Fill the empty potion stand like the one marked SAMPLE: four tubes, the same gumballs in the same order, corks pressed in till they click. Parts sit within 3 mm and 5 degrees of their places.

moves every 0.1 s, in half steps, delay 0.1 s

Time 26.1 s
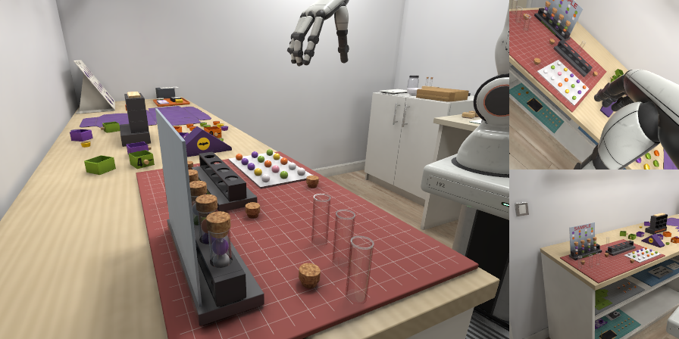C520 R549501493500600500417500444136t521485675i530648677m506649678r482650673l460647646e650437446

hold
Ri499500500m500498500
Ri497500500m500473498r500485502l500497502
Ri494500500m501437479r501441491l502469509
Ri493500499m502424446r502417458l509424494
Rm503447440r503432425l510415454
Rm502479459r502471436l506448436
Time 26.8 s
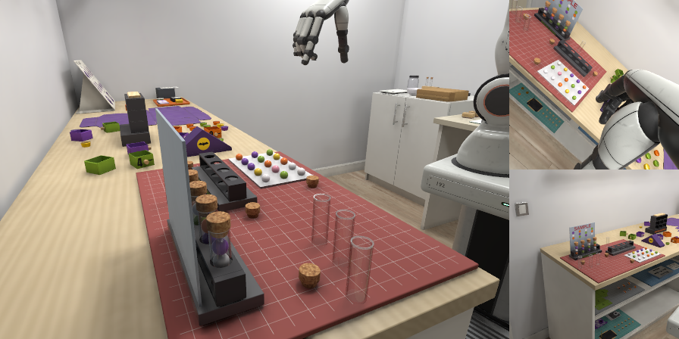C520 R549501493500600500417500444109t521484675i524647677m507582652r483586659l464606654e650437446

R501500498m501496485r501495468l501487452
Rm500499491r501500493l500502483
Ri500501500r501500497l501502492
R496500494t500506501i500496500
R486502485t500511501i500490500
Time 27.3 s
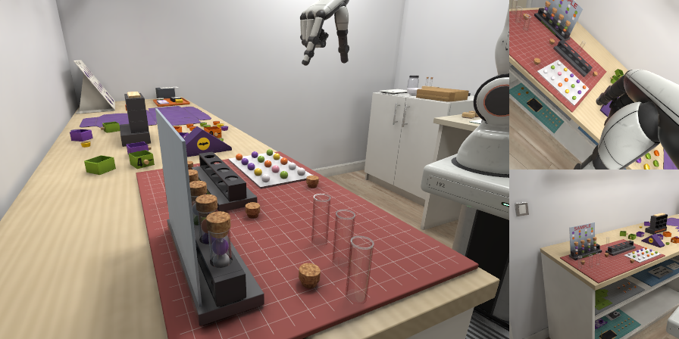C520 R549502493500600500417500444097t521484675i522643678m509562607r486557595l469555588e650437446

R471508465500498500500t500514501i500488500
R455512445t500513500i500489500
R441516430500496500500t500512500i500488500
R434516424499496502500t500512500i500489500
R430518418499496504500t500513500i500489500
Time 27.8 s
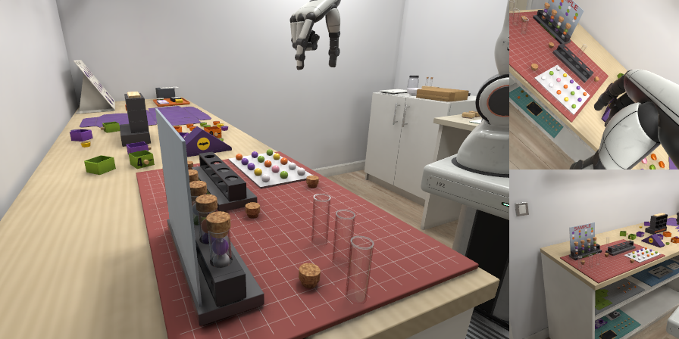C520 R539504482501600500418501442069t522504677i522626678m509561606r486557594l470555585e648437447

R430516418499496504500t500512500i500489500
R430518418499494504500t500510500i500488500
R432518419499494504500t500510500i500490500
R431516421498494506500t500510500i500495500
R431516421498494506500t500502500i500495499m500501499
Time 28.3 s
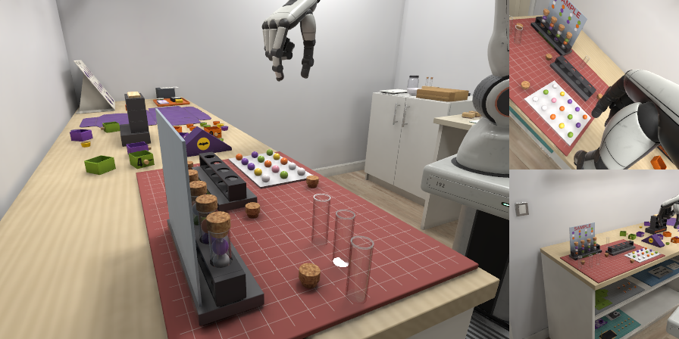C520 R519510460502600500421501438041t522522677i522607678m509561606r486557594l470555585e639438449

R430518418499494504500t501515498i501481497m500500496r499501497l500501497
R431518421499494504500t499502500i499499500m500501500r499500500l501500500
R430518418498494506500t500511499i500493499m500500499r500500499l500500499
R430516418498494506500t499495501i499509501m500500502r500500502l500499501
R431516421499492504500l500500501
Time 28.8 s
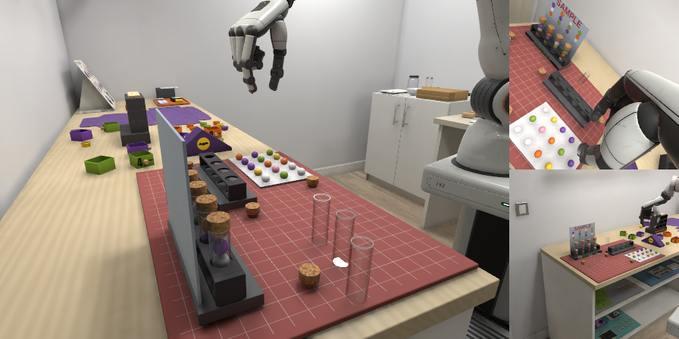C520 R500515437501600500425501434026t521533676i522598677m509562604r486557593l470556584e623442449

R429516420497492503500
R429518420497494503500
R430518418498494506500
R431516421498496506500
R431514421496496505500
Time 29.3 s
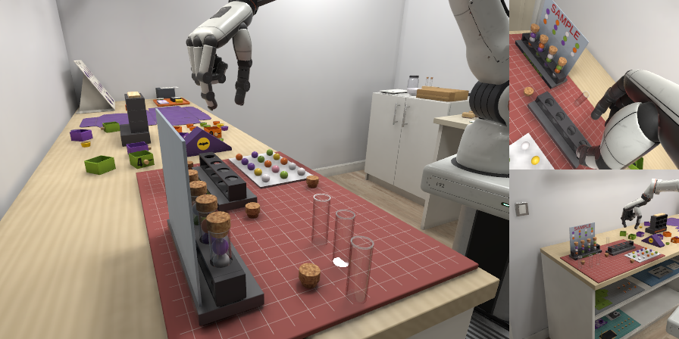C520 R480520415501600500430500429032t521529677i522604678m509562605r486557594l470556585e603451444

R431518421497496503500
R429520420499496504500
R435530428499496504500
R447544438497496503500
R465552459
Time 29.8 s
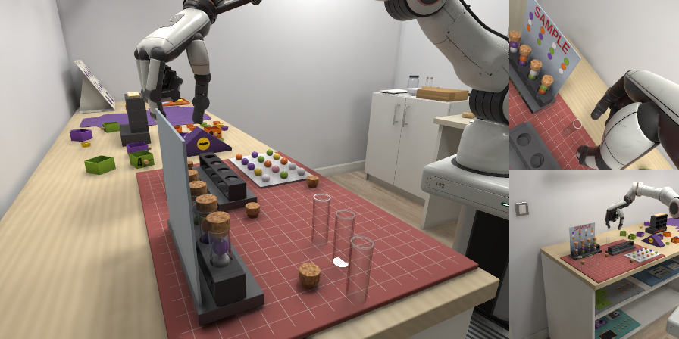C520 R461527394500600499433500426033t521529677i522604678m509562605r486557594l470556585e582471436

R480550479
R490540491499500504500
R496528499
R500514500
hold
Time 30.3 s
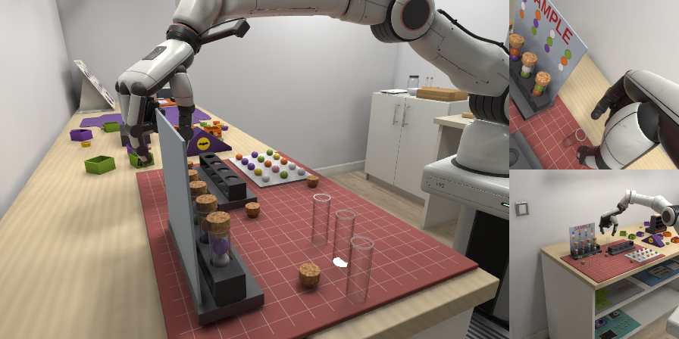C520 R455539387500600499434499425033t521529677i522604678m509562605r486557594l470556585e576480433

R502498501499500502500
hold
Rt501502500
R502500501t501507500i500496500
R503506499t500506500
